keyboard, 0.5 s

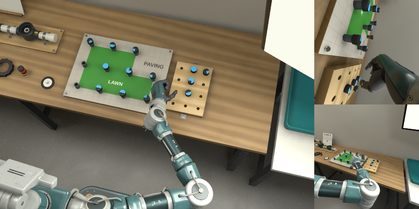R -30 1395 569, 66 58 48, -59 0 81, 21, tips 15 22 124, 15 72 125, 6 43 74, -10 40 66, -21 39 60. Base. Camera 1489, -6 94 33, 100 6 0

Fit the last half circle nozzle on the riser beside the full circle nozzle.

> d61 f26 s3 e10 x1
